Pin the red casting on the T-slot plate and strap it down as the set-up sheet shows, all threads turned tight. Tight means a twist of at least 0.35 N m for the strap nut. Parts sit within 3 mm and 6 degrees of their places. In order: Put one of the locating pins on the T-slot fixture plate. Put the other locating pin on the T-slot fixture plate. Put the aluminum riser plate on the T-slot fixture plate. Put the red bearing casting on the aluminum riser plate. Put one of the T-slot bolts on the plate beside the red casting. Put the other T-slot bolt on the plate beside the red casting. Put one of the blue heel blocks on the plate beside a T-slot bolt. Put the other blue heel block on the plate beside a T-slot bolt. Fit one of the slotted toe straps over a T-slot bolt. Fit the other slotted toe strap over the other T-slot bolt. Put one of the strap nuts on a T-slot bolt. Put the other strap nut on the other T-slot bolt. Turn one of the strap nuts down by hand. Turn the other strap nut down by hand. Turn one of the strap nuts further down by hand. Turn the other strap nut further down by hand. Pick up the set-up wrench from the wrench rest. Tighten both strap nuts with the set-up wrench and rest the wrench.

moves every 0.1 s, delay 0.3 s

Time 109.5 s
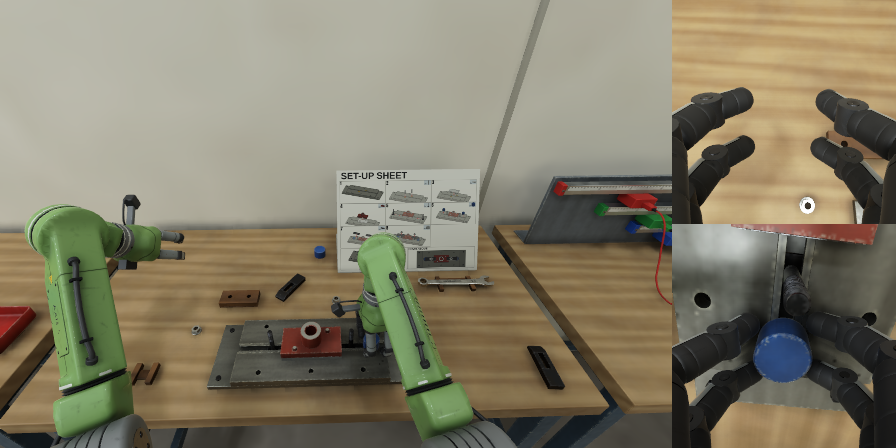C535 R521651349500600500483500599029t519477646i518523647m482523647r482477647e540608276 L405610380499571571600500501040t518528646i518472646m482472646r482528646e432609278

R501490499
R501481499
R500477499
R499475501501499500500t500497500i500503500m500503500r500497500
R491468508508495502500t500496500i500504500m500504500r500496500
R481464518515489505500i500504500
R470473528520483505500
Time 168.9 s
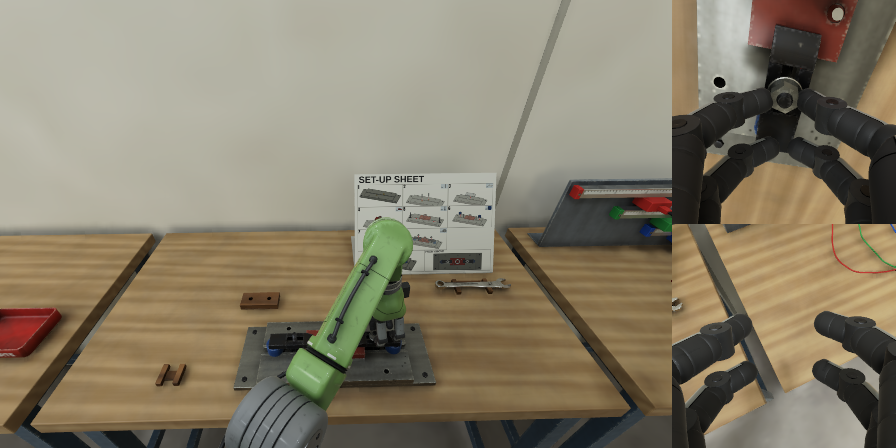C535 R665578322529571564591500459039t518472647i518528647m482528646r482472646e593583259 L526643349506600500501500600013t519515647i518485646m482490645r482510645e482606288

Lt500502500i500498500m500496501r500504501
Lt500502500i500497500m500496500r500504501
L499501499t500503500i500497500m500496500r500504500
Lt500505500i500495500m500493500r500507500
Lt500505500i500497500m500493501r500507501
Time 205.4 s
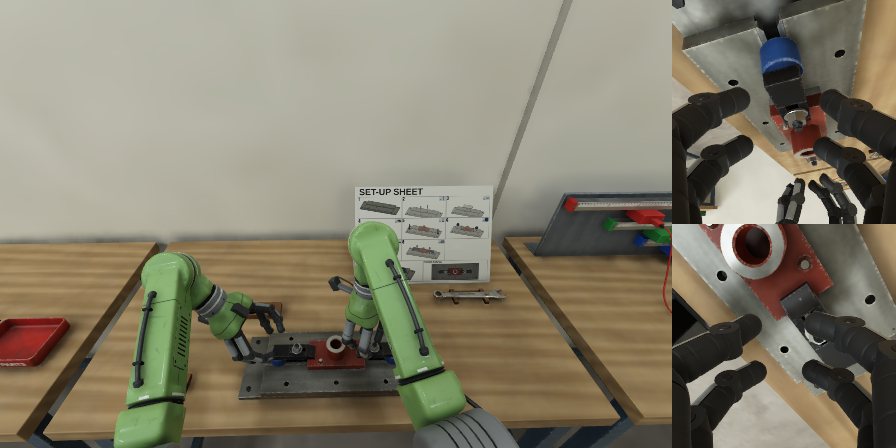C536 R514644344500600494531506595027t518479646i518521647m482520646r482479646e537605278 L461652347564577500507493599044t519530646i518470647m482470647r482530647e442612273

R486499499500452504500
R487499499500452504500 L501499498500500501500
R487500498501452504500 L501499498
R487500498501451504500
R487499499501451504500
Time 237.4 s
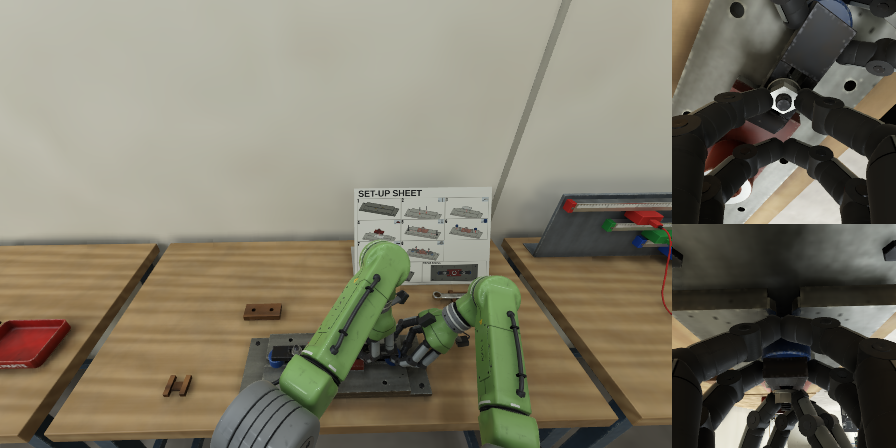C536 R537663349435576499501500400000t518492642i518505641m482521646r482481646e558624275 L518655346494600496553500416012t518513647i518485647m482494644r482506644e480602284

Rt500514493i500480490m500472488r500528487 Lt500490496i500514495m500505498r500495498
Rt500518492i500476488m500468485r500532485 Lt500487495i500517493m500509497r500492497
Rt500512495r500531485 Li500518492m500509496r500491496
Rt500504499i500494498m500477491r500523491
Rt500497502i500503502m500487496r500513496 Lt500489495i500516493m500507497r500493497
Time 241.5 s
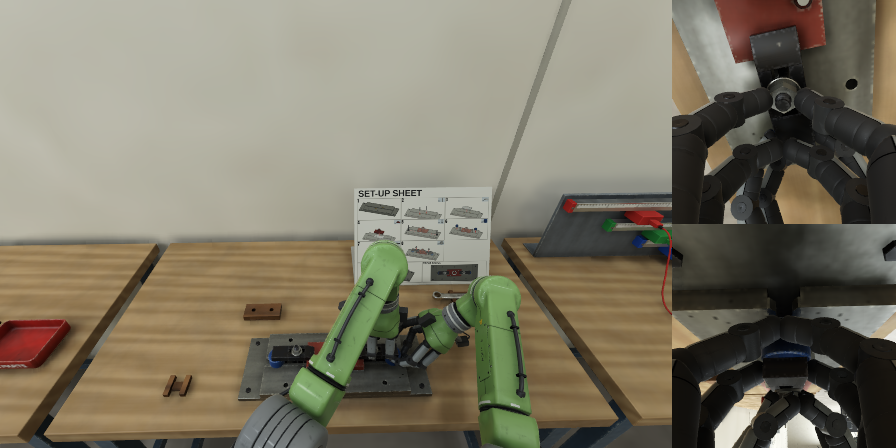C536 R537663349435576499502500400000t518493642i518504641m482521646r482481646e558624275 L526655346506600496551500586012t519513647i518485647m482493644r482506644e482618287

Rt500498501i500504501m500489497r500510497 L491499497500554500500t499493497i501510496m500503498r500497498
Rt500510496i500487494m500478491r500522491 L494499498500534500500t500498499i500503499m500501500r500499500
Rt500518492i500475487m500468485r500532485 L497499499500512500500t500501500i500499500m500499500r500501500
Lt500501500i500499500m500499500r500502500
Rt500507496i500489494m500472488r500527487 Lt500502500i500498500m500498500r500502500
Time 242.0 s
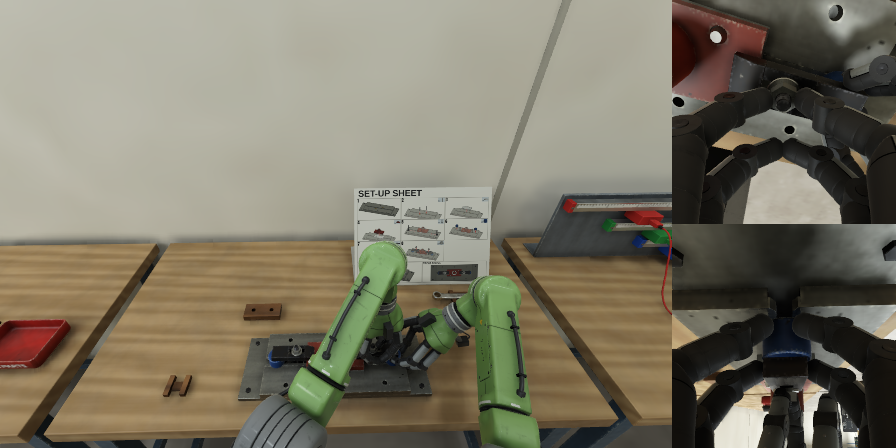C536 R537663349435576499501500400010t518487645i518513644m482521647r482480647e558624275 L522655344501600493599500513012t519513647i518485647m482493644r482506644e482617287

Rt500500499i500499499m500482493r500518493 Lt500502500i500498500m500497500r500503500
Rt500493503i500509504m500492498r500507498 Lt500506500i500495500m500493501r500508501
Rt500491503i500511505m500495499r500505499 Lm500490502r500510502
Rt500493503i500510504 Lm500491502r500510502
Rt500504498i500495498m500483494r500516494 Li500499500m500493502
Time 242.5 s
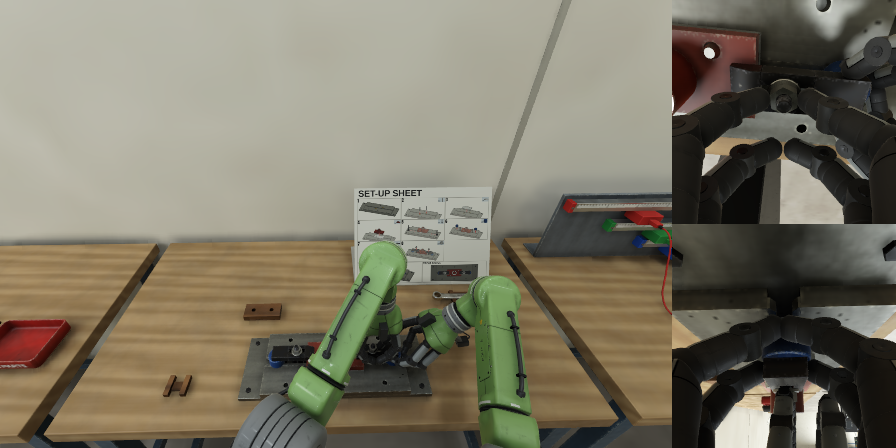C536 R537663349435576499501500400000t518492642i518505641m482521646r482481646e558624275 L522655344500600493600500509018t519517647i518482647m482490644r482509644e482616287

Rt500515493i500480490m500472488r500527488 L500499498500496500500m500496501r500504501
Rt500518491i500475487m500468485r500532484 L503498499500476500500
Rt500512494i500482490r500531485 L506497500500454500500
Rt500504499i500494497m500477491r500523491 L506497502500444500500
Rt500497502i500504502m500487496r500513496 L505498504501442499500r500501500
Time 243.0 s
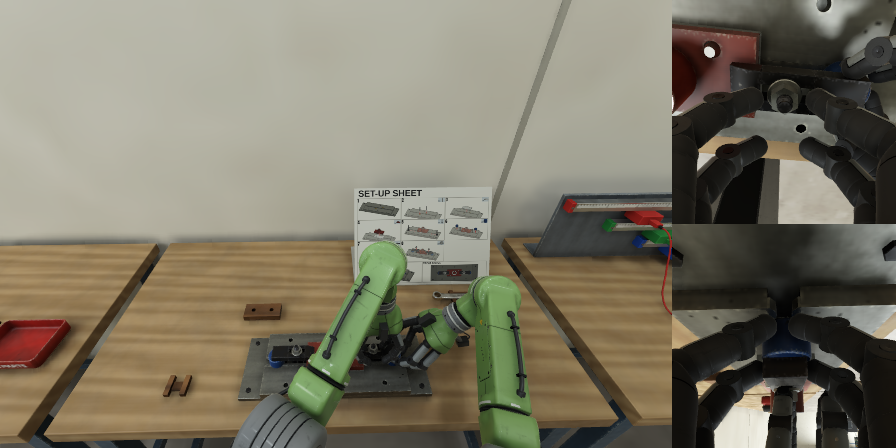C536 R537663349435576499501500400000t518493642i518505641m482521646r482480646e558624275 L522655344501600493599500516027t519521647i518479647m482480647r482520646e482616287

Rt500491503i500511504m500495499r500505499 L504499506501442500500
L503499507500442500500
Rt500498501i500503502m500490497r500510497 L501499507500442500500
Rt500510496i500487494m500478491r500522491 L499499508500442500500
Rt500518491i500476487m500468484r500532484 L497499507500442499500
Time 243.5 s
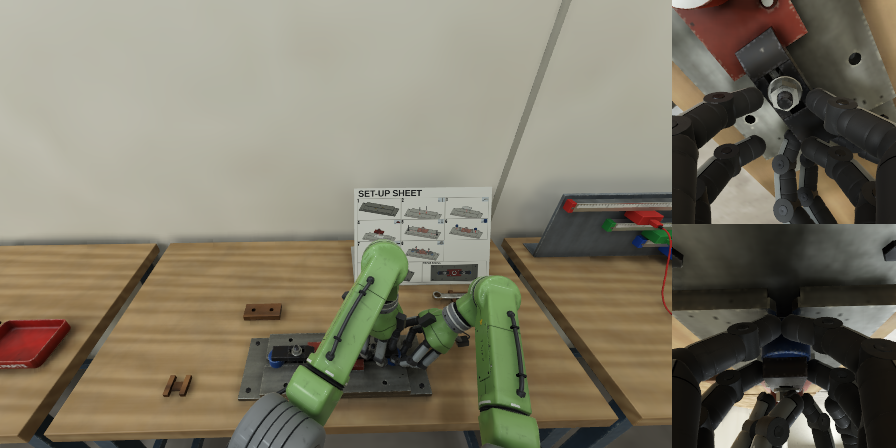C536 R537663349435576499501500400005t518488644i518509643m482521647r482480647e558624275 L526654347506600497536500593027t519521647i518479647m482480647r482521647e481612286

Rt500515492i500479488m500468485 L495499507501442500500
Rt500507496i500489494m500473488r500528487 L493500505500442500500
Rt500500501i500499500m500482494r500518493 L492499504500442500500
Rt500493503i500509504m500492498r500508498 L491499503500442500500
Rt500492503i500511505m500495499r500505499 L491499501500442500500
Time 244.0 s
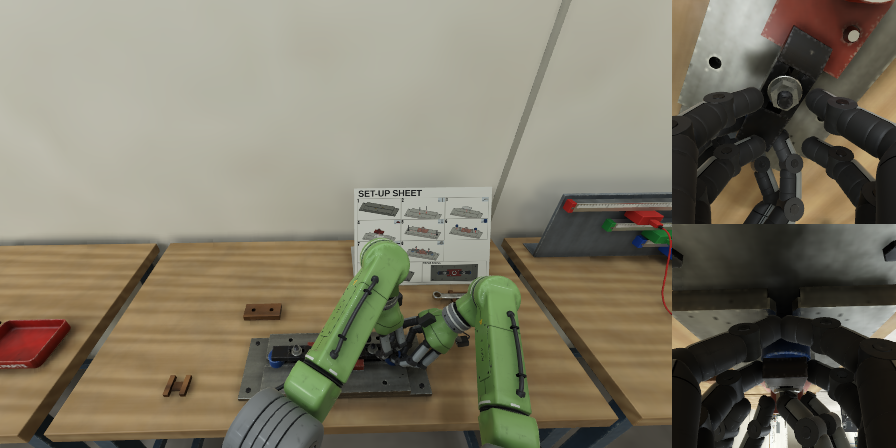C536 R537663349435576499502500400000t518494642i518504641m482520646r482481646e558624275 L525654352505600504434500575027t519521647i518479647m482480647r482521647e481608285

L490499499500442500500
Rt500504498i500495498m500484494r500516494 L490499497500442500500
Rt500514494i500480490m500472488r500528488 L491500495500442500500e499493499
Rt500517492i500476487m500468485r500532485 L492500494500442500500e500498500
L493499492500441500500e500500500
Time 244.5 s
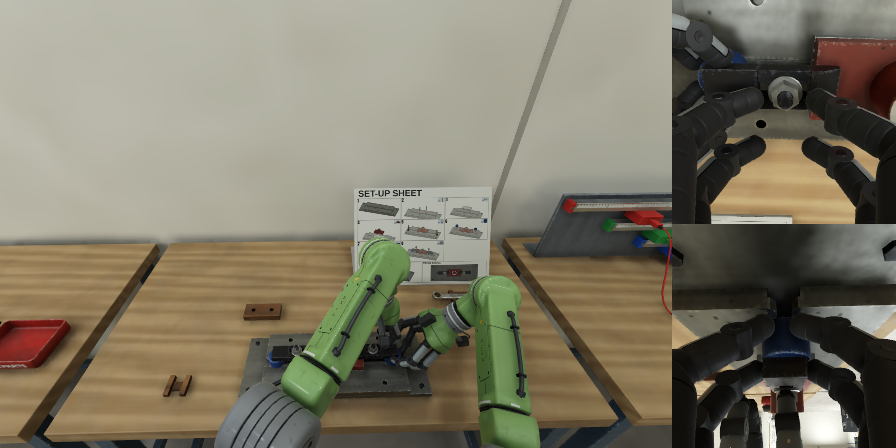C536 R537663349435576499501500400012t518486645i518514645m482522647r482480647e558624275 L521654353498600506403500476027t519521647i518479647m482480647r482521647e480602285

Rt500504498i500494497m500477491r500523490 L495499491500441500500e500499500
Rt500497502i500504502m500487496r500513496 L497499490500442500500e500499500
Rt500491504i500511505m500495499r500505499 L498499490500442500500e500499501
Rt500492503i500511504 L500499491500442500500e501500502
Rt500498501i500504502m500490497r500510497 L502499492500445500500e501498502
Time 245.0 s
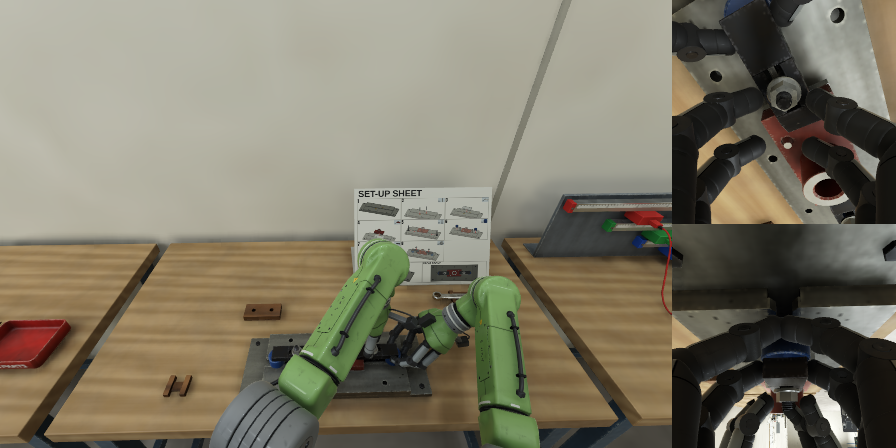C536 R537663349435576499502500400000t518493642i518505641m482521646r482481646e558624275 L517655349493600501487500401027t519521647i518479647m482480647r482521647e480602284

Rt500510495i500487494m500478491r500522491 L502499495500465500500e501498502
Rt500518491i500475487m500468485r500532484 Le501499501
Ri500478488
Rt500507497i500489494m500472488r500527488 L499499499500500500500
Rt500501500i500499499m500482493r500518493
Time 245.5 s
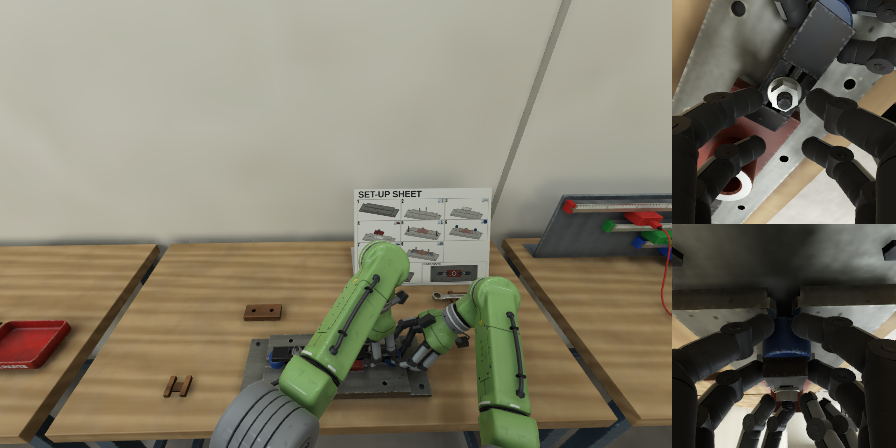C536 R537664349435576499501500400000t518492643i518507643m482521646r482480647e558625275 L518655346494600496557500418027t519521647i518479647m482480647r482521647e480602284

Rt500493503i500509503m500492498r500508498
Rt500492503i500511504m500495499r500505499
hold
Rt500505498i500494498m500482494r500517494
Rt500515493i500479490m500471488r500528487
Rt500517491i500476487m500468485r500532484
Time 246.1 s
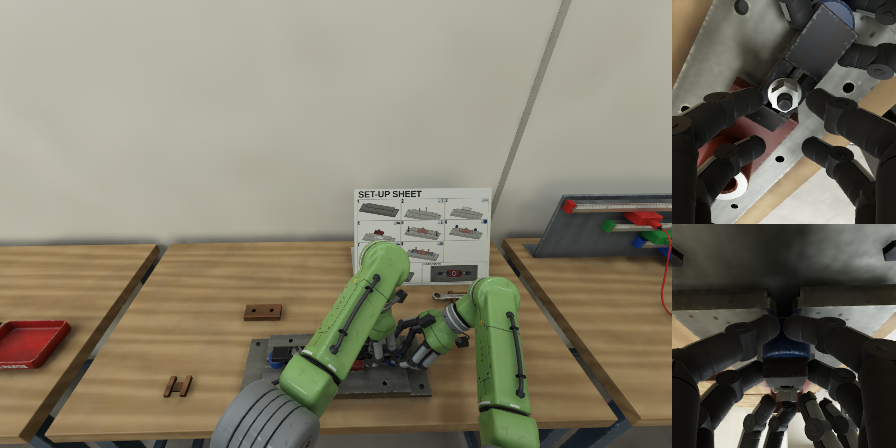C536 R537664349435576499501500400011t518486645i518513645m482522647r482480647e558624275 L518655346494600496558500418027t519521647i518479647m482480647r482521647e480601284

Rt500511494i500483490
Rt500503499i500495498m500478491r500522491
Rt500496502i500505502m500488496r500512496
Rt500491504i500511505m500495499r500505499
Rt500492503
Rt500499500i500501500m500487496r500513496 L499500498500499500500
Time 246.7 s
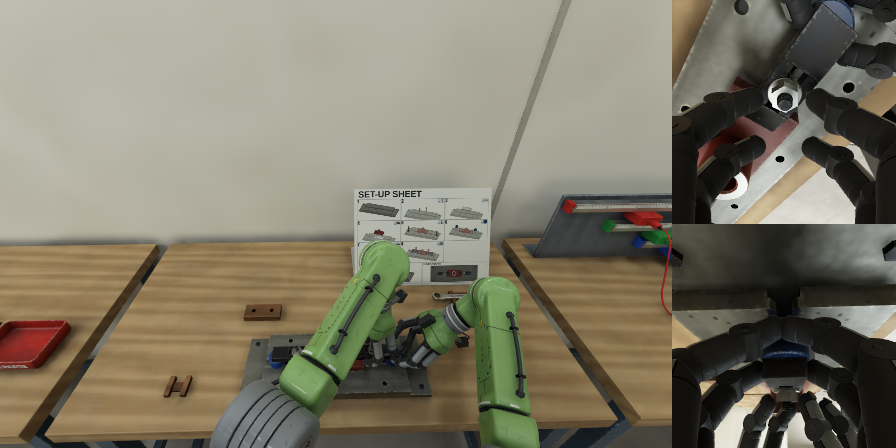C536 R537664349435576499502500400000t518493642i518505642m482521646r482480646e558624275 L518655346494600496558500418027t519521647i518479647m482480647r482521647e480601284

Rt500512495i500485492m500476490r500525490 L499501497500494500500
Rt500518491i500476487m500468485r500532484 L499502497500491500500t500495499i500505499m500504500r500496500
Rt500514493 L499501498500494500500t500494499i500506499m500505500r500495500
Rt500506497i500491496m500474489r500526489 Lt500494500i500506500m500505500
Rt500499500i500501501m500484494r500516494 Lt500495500i500505500m500505500r500495500
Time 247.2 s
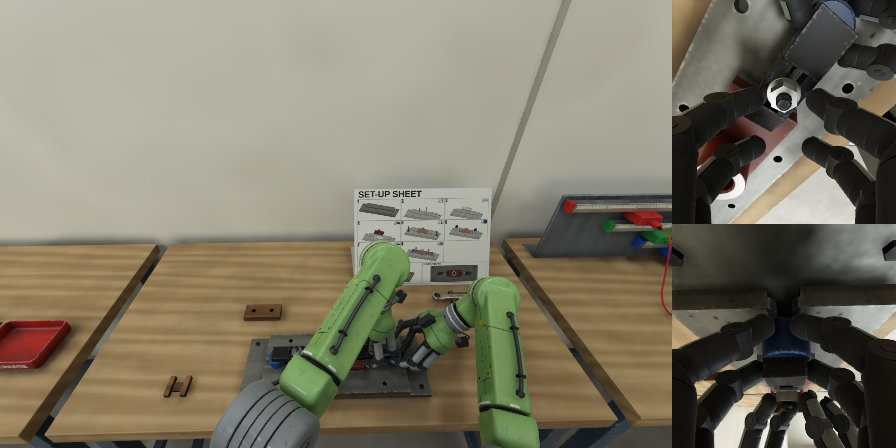C536 R537664349435576499501500400000t518493642i518505641m482521646r482481647e558624275 L518656346494600495563500423025t519521647i518479647m482480647r482521646e480601284

Rt500492503i500511505m500494499r500505499 L499499499t500496500i500505500m500505500r500495500
Rt500492503m500495499 Lt500495498i500508497m500507497r500493497
Rt500495502i500508503m500493498r500506498 Lt500488494i500519491m500517492r500483492
Rt500507497i500492496m500481493r500519493 Lt500481490i500529484m500525485r500475486
Rt500516493i500478489m500470487r500530487 L499499500501506500500t500480490i500529484m500522488
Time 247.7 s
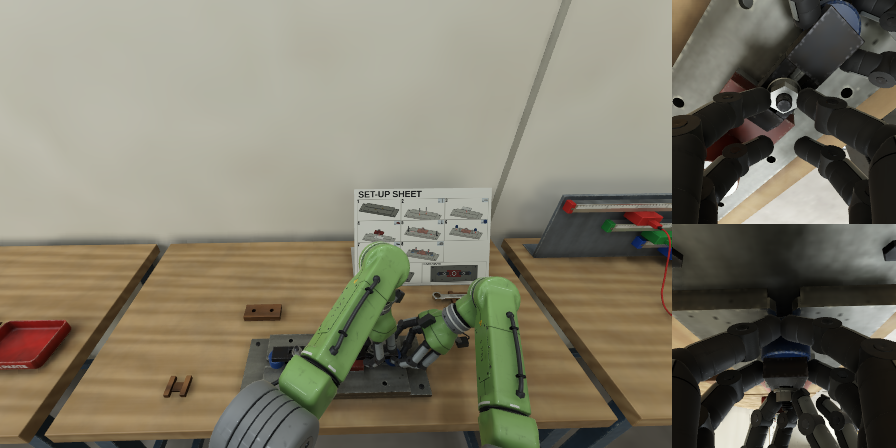C536 R537664349435576499501500400003t518489644i518508643m482521647r482480647e558624275 L518656346494600495565500424014t519515647i518484647m482487647r482514647e480601284

Rt500517492i500477488m500468485r500532485 L497499502501526499500t500479490i500530484m500520489r500480489
Rt500510495i500485492m500470486r500530485 L495499504500544500500
Rt500502499i500496498m500479492r500521491 L496499506500552500500
Rt500495502i500505503m500489497r500511497e500499501 L498498507500553500500e502514504
Rt500491504i500511505m500495499r500505499e500498501 L499499507500553500500e502515504
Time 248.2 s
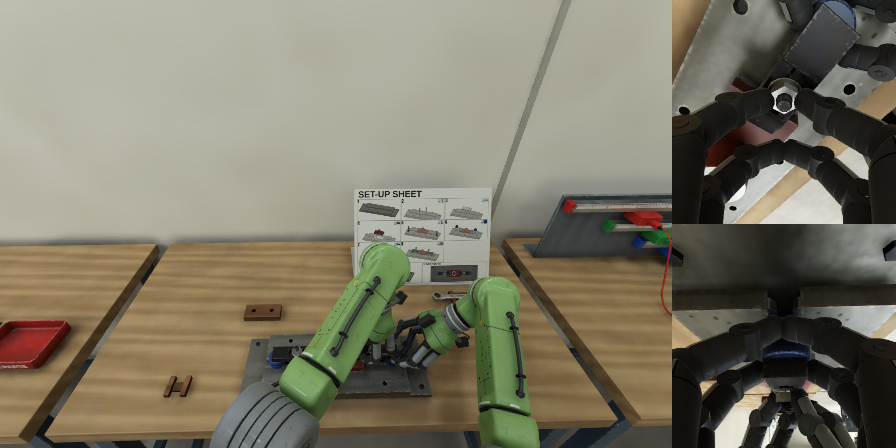C536 R537664349435576499501500400000t518494642i518505641m482521646r482481646e558624275 L518656347494600497543500410011t519513646i518486646m482495642r482506642e480603284

Rt500492503i500510504 L501499506500553500500
Rt500501500i500501500m500487496r500513496 L503498505500553500500
Rt500512494i500485492m500475490r500524489 L504499505500553500500
Rt500518491i500476487m500468485r500532484 L505499504500553500500
Ri500480489 L506499502500553500500
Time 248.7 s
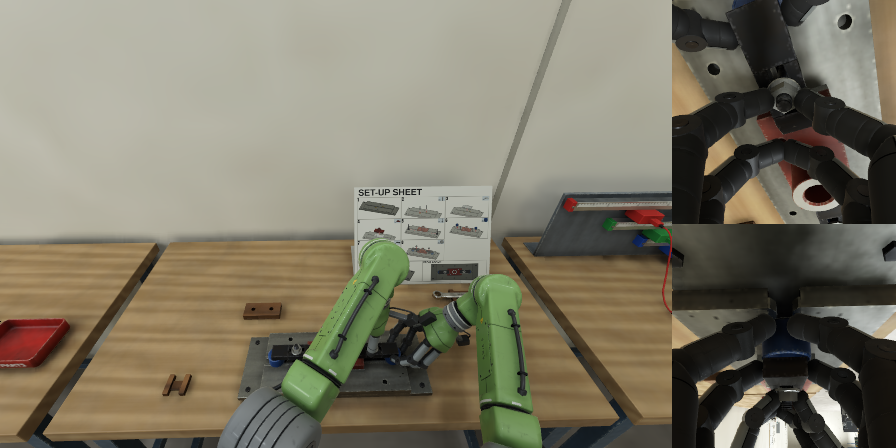C536 R537662349435576499501500400012t518486645i518513645m482522647r482480647e558622275 L518654351494600504449500414011t519513646i518486646m482495642r482505642e480609285

Rt500506498i500491496m500474489r500525489 L507499501500553500500
Rt500499501i500501501m500484495r500516495 L507498500500553500500
Rt500492503i500511504m500494498r500505498 L507498498500553500500
Rt500492503i500511504m500495499r500505499 L506498496500553500500
Rt500494502i500508503m500493498r500507498 L506498495500553500500
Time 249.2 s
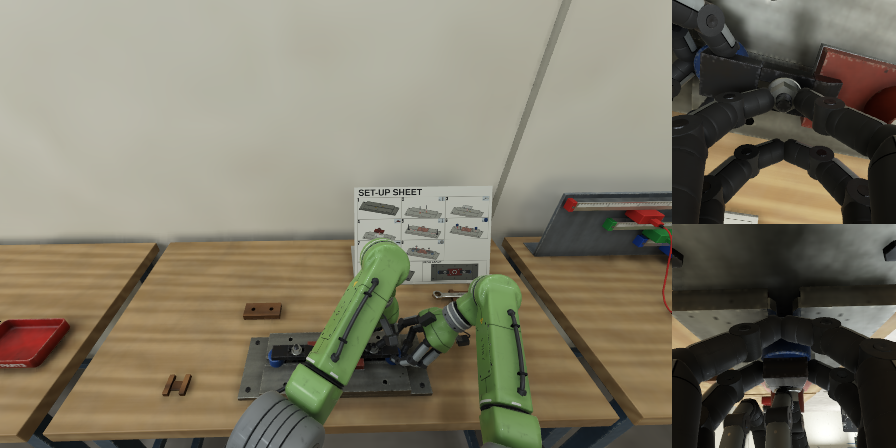C536 R537662349435576499501500400000t518493642i518505641m482521646r482481646e558622275 L522654353499600507400500496011t519513646i518486646m482495642r482505642e481613286

Rt500506497i500491496m500481493r500519493 L505498494500551500500
Rt500516492i500478489m500470487r500530486 L503498493500545500500
Rt500517492i500476488m500468485r500532485 L502498493500541500500
Rt500510496i500485493m500470486r500530486 L501498493500539500500
Rt500502499i500496499m500479492r500521492 L500498493500539500500
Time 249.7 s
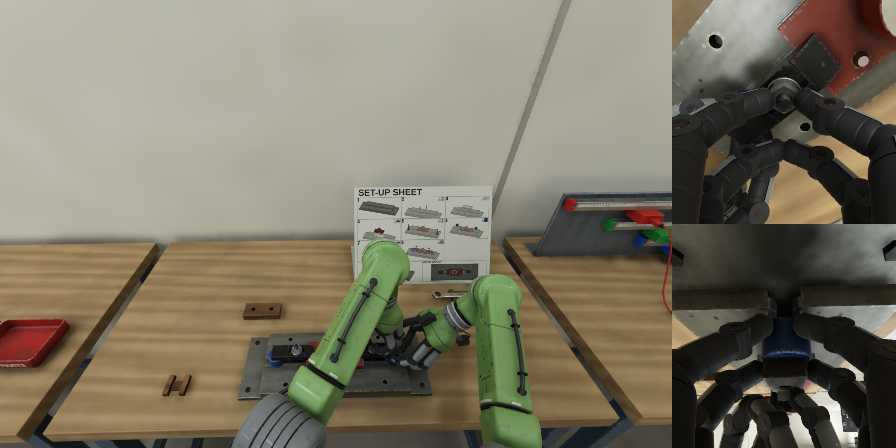C536 R537662349435576499501500400004t518489644i518510643m482521646r482480647e558622275 L525654351505600504440500580011t519513646i518486646m482495642r482505642e482616287

Rt500495502i500506503m500489497r500511497 L499498493500539500500
Rt500492503i500511504m500495499r500505499 L498498493500539500500e500496502
Re501504502 L498498493500538500500e499491500
Rt500501500i500501500m500487496r500513496e500506502 L497498493500538500500e499489499
Rt500512495i500485493m500475490r500524490 L496498493500539500500
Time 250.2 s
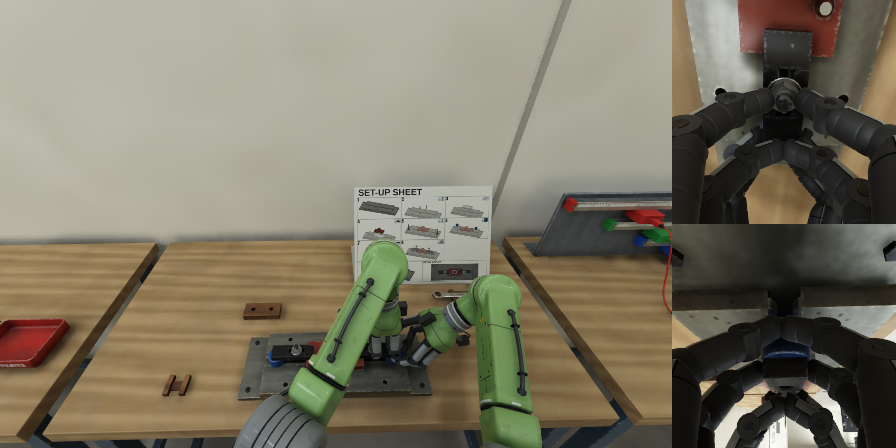C536 R537662349435576499501500400000t518491643i518506642m482521647r482480647e558622275 L526655348507600500509500600011t519513646i518486646m482495642r482505642e482617287

Rt500518491i500476487m500468484r500532484 L495498494500539500500
Rt500513493i500480489 L494498495500539500500
Rt500506497i500491496m500474489r500525489 L494498496500534500500
Rt500498501i500500501m500484495r500516494 L496498498501519500500
Rt500491503i500510504m500494498r500505498
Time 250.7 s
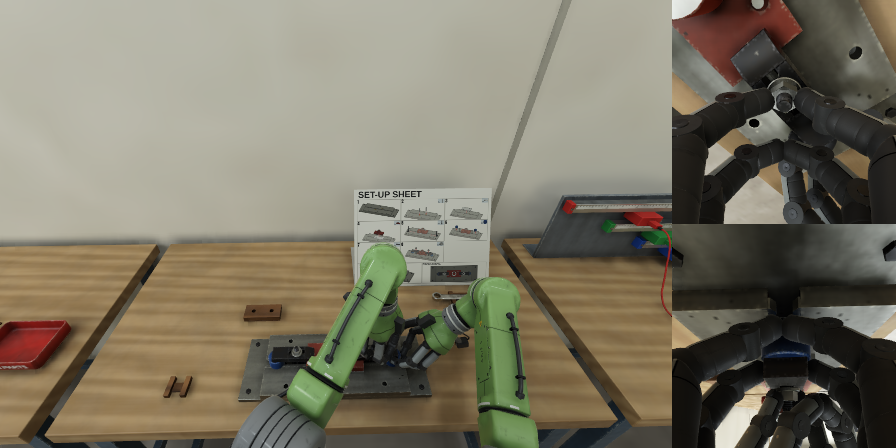C536 R537664349435576499502500400000t518494642i518505641m482521646r482481646e558625275 L525656345505600494578500563011t519513646i518486646m482495642r482505642e481617286

Ri500511504m500495499r500505499
Rt500495502i500508503m500493498r500507498 L499498499500500500500
Rt500507497i500492496m500481493r500519493
Rt500516493i500478489m500470487r500529486 Lt498479489i501530484
Rt500517492i500476488m500468485r500531485 Li501530484
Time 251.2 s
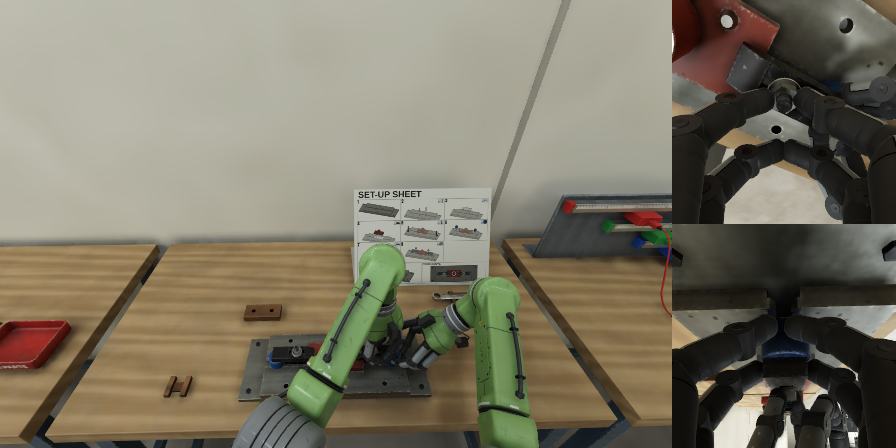C536 R537664349435576499501500400011t518486645i518513644m482522647r482480647e558625275 L524656345504600494587500549011t520513646i518486646m482495642r482505642e481617287

Rt500510495i500485493m500469486r500530486 Li501530484
Rt500502499i500496499m500479492r500520492 Li502530484
Rt500495502i500506503m500489497r500510497 L498497499i502530484
Rt500491503i500511504m500495499r500505499 Li502530484
Rt500493503r500505499 Li502530484
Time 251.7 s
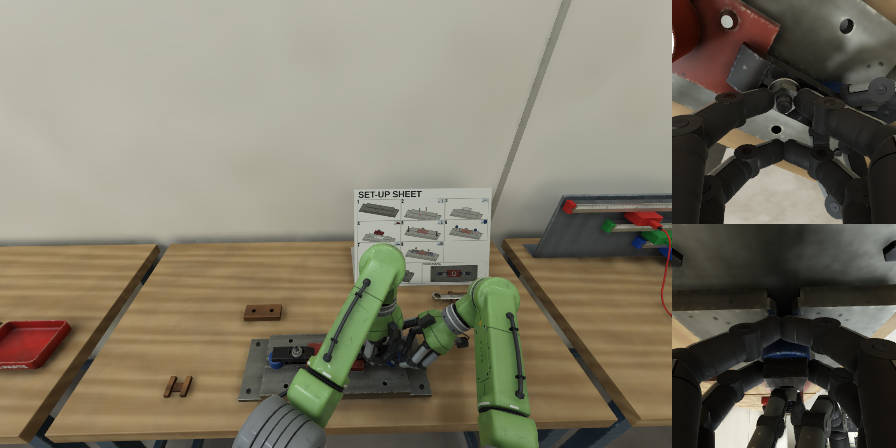C536 R537664349435576499502500400000t518493642i518504641m482521646r482481646e558625275 L524656345504600494587500549011t519513646i518486646m482495642r482505642e481617287

Rt500501500i500501500m500487496r500512496 Li501530484
Rt500512495i500485493m500475490r500524490 Li501530484
Rt500518491i500476487m500467484r500531484 Li501530484
Rt500514493i500480490m500468485r500531485 Li501530484
Rt500505497i500492496m500475489r500524489 Li501530484
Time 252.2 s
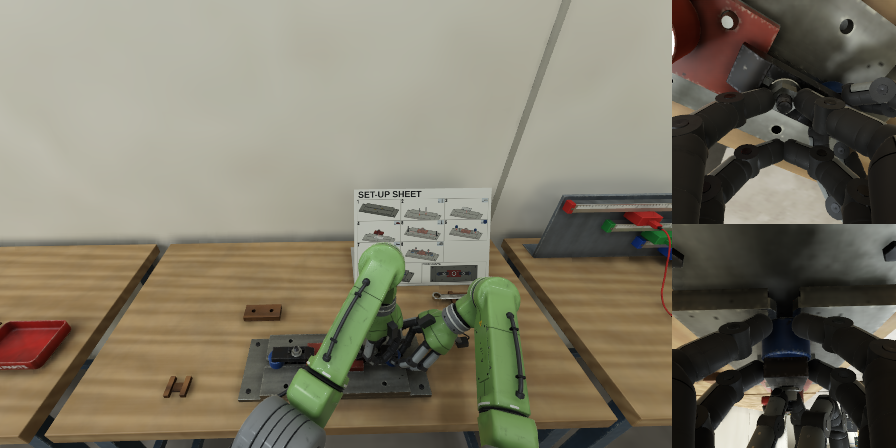C536 R537664349435576499502500400009t518487645i518512644m482522647r482480647e558625275 L524656345504600494587500549011t519513646i518486646m482495642r482505642e481617287

Rt500498501i500502501m500485495r500514495 Lt500482491i501526487m500517491r500483491
Rt500491504i500511505m500495499r500504499 Lt500492497i501511496m500507497r500493497
Rt500492503 L499497498t500501500i500499500m500499500r500501500
Rt500496502i500506503m500492498r500507498
Rt500508496i500490495m500480492r500520492 Lt500501500i500498500m500499500r500501500
Rt500517492i500477488m500469486r500530486 L499499499t500502500i500498500m500498500r500502500
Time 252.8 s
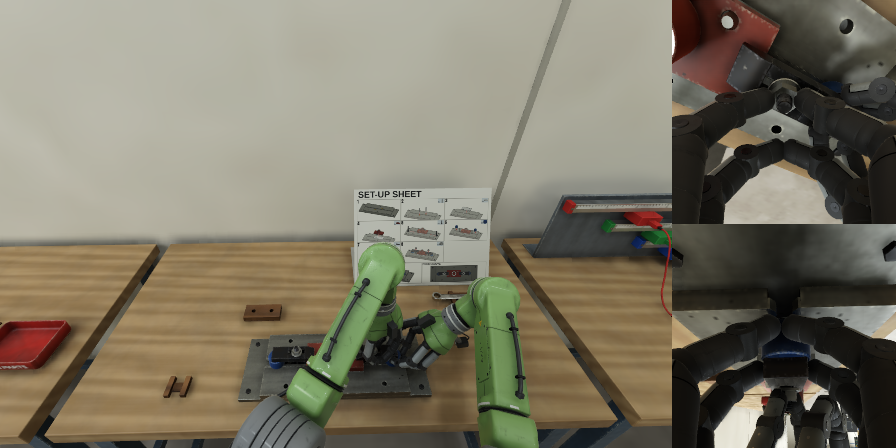C536 R537664349435576499502500400011t518486645i518513645m482522647r482480647e558625275 L524656345504600494587500549014t519515647i518485647m482494643r482507643e481617287

Rt500516492i500477488m500468485r500531485 Lt500504499i500496499m500495500r500505500
Rt500509496i500486493m500470487r500529487 Lt500506500i500496500m500490502r500509502
Rt500502500i500497499m500480493r500520493 Lt500504500m500490503r500510503
Rt500495502i500507503m500490497r500510497 Lm500491503r500508503
Rt500492503i500511504m500495499r500505499 Li500499500r500505502
